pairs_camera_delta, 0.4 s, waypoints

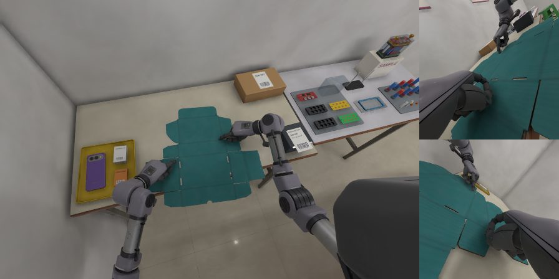R 109 2 943, -34 42 84, -93 -26 -25, 0, tips 33 78 95, 26 107 122, 5 40 64, -11 37 59, -27 36 54. L -196 149 847, 8 25 97, -50 85 -17, 0, tips 32 -78 95, 27 -112 120, 5 -40 64, -11 -38 59, -27 -36 54. Base. Camera 1634, 5 -48 -88

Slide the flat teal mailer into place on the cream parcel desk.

R: position x=-17 y=+17 z=-1 rotation rx=-0.2 ry=+0.6 rz=-2.5 thumb thumb_x=+1 thumb_y=+0 thumb_z=+0 index index_x=-1 index_y=-7 index_z=+2 middle middle_x=+0 middle_y=+0 middle_z=+0 ring ring_x=+0 ring_y=+0 ring_z=+1 little little_x=+0 little_y=+0 little_z=+0 | L: position x=-11 y=+27 z=-9 rotation rx=-1.5 ry=-0.7 rz=+0.2 thumb thumb_x=+0 thumb_y=+0 thumb_z=+0 index index_x=-2 index_y=+18 index_z=+5 middle middle_x=+0 middle_y=+0 middle_z=+0 ring ring_x=+0 ring_y=+0 ring_z=+0 little little_x=+0 little_y=+0 little_z=+0 | base forward=+0 left=+0 turn_left=+0.0
